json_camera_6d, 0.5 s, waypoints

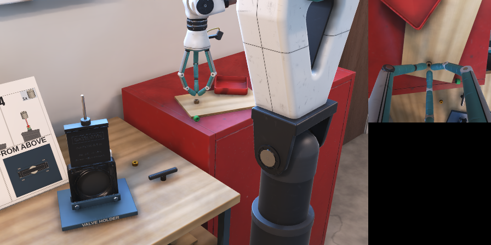R 40 -94 1355, 1 89 46, 3 46 -89, 9, tips 0 -14 197, 8 5 196, -9 5 196. Camera 691, -1 -89 -46
{"arm": {"position": [0.040, -0.094, 1.355], "rotation": [0.999, -0.024, 0.024, 0.033, 0.463, -0.886], "gripper": 0.009, "thumb": [0.000, -0.014, 0.197], "index": [0.008, 0.005, 0.196], "middle": [-0.009, 0.005, 0.196]}}

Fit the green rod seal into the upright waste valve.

{"arm": {"position": [0.036, -0.080, 1.279], "rotation": [0.999, 0.013, -0.045, -0.046, 0.461, -0.886], "gripper": 0.028, "thumb": [0.000, -0.020, 0.199], "index": [0.018, 0.010, 0.199], "middle": [-0.017, 0.010, 0.199]}}
